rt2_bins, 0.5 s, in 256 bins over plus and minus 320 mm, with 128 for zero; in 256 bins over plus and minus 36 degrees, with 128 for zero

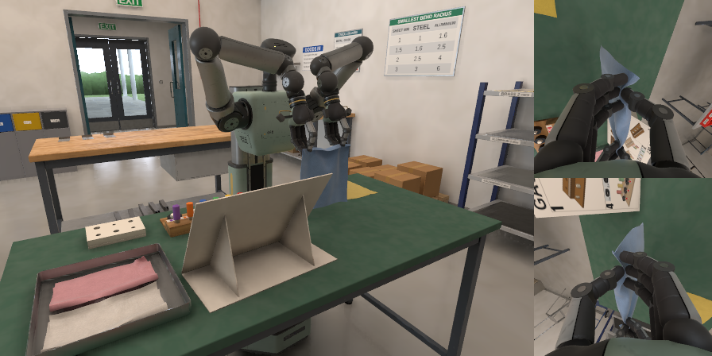R 454 -123 296, 37 0 -93, -93 0 -37, 0, tips 0 -7 143, 23 5 145, 0 11 146, -23 6 145. L 456 42 294, 38 0 -93, 93 -1 38, 0, tips 0 6 143, 23 -3 145, 0 -11 147, -23 -4 144. Base. Camera 1288 -884 537, -78 55 -30, 58 82 0

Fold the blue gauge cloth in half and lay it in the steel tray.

0 128 128 128 128 128 128 255 128 128 128 128 128 128 128 128 128 128 128 128 128 128 128 128 128 128 254 128 128 128 128 128 128 128 128 128 128 128 128 125 70 118
